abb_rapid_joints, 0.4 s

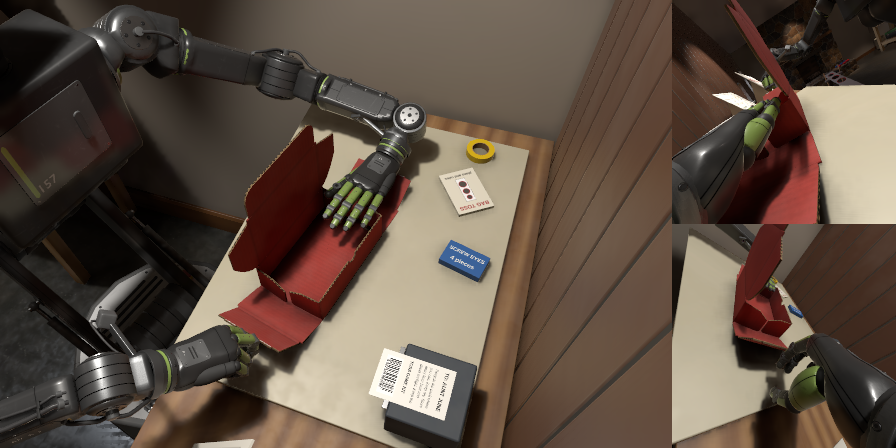R joints 56 49 -63 109 83 -45 -16, 468 -82 64, 11 24 -96, 41 87 27, 28, tips 15 25 124, 24 68 125, 6 68 125, -10 40 66, -22 39 60. L joints 35 46 -26 60 121 -96 -89, 446 291 6, -9 -55 -83, -7 83 -55, 27, tips 49 -106 74, 27 -144 97, 4 -153 102, -18 -144 97, -40 -122 86. Torso joints 355. Base. Camera 809 -256 895, -34 47 -81, 84 54 -3
T_ROB_R: MoveAbsJ [55.8,49.3,-62.9,108.9,82.6,-45.5,-16.2], vmax, fine, tool0;
T_ROB_R: g_MoveTo 28.3;
T_ROB_R: Set_thumb [15.2,25.0,124.3];
T_ROB_R: Set_index [23.7,68.1,125.3];
T_ROB_R: Set_middle [6.5,68.4,124.8];
T_ROB_R: Set_ring [-9.8,40.3,66.3];
T_ROB_R: Set_little [-21.6,39.1,59.9];
T_ROB_L: MoveAbsJ [34.8,46.0,-25.6,60.1,121.5,-96.1,-88.6], vmax, fine, tool0;
T_ROB_L: g_MoveTo 26.8;
T_ROB_L: Set_thumb [49.4,-106.3,73.5];
T_ROB_L: Set_index [26.6,-143.5,97.0];
T_ROB_L: Set_middle [4.1,-152.8,102.2];
T_ROB_L: Set_ring [-18.0,-144.5,97.3];
T_ROB_L: Set_little [-39.6,-121.5,85.8];
Set_torso [355.3];
Set_base [0.0,0.0,0.0];

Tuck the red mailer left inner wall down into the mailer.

T_ROB_R: MoveAbsJ [55.9,45.7,-64.3,107.3,83.4,-42.2,-18.9], vmax, fine, tool0;
T_ROB_R: g_MoveTo 33.0;
T_ROB_R: Set_thumb [15.2,23.0,124.3];
T_ROB_R: Set_index [23.7,70.1,125.2];
T_ROB_R: Set_middle [6.5,71.4,125.8];
T_ROB_R: Set_ring [-9.9,40.3,66.4];
T_ROB_R: Set_little [-21.4,39.1,60.0];
T_ROB_L: MoveAbsJ [35.2,45.2,-26.9,58.1,120.2,-96.5,-88.2], vmax, fine, tool0;
T_ROB_L: g_MoveTo 28.8;
T_ROB_L: Set_thumb [50.3,-104.5,76.3];
T_ROB_L: Set_index [26.8,-143.4,97.2];
T_ROB_L: Set_middle [4.2,-152.5,102.4];
T_ROB_L: Set_ring [-17.9,-144.3,97.5];
T_ROB_L: Set_little [-40.6,-117.2,90.5];
Set_torso [356.4];
Set_base [0.0,0.1,0.0];
